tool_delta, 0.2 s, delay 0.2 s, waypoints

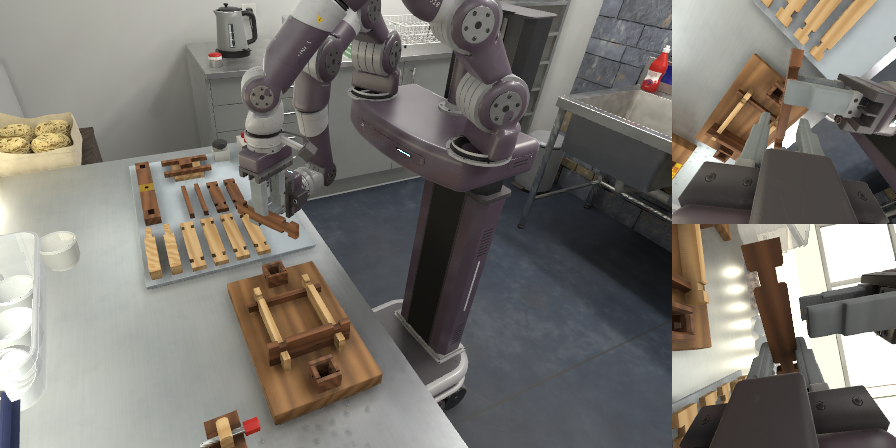R -145 496 731, -56 -1 -83, 1 -100 0, 31. L -114 457 703, 1 100 0, 56 0 83, 36. Base. Camera 673, 2 58 81, 100 -4 0

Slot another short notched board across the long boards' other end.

R500500500500500500469 L503501506500501500500 B500500500
